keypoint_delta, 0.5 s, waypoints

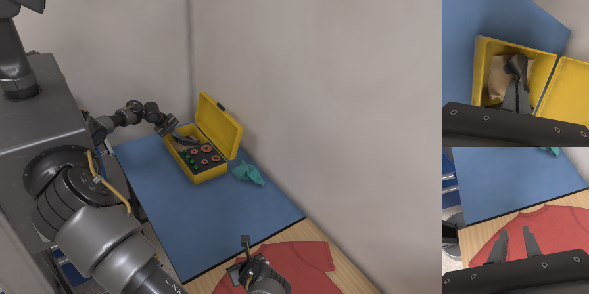R 90 917 517, -10 79 61, 91 -17 37, 29. L -185 992 1248, 48 83 29, 71 -56 43, 2. Base. Camera 1072, 2 65 76, 100 -3 0

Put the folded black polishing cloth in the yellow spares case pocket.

R500500500 L503521502478519487482510490 B500500500
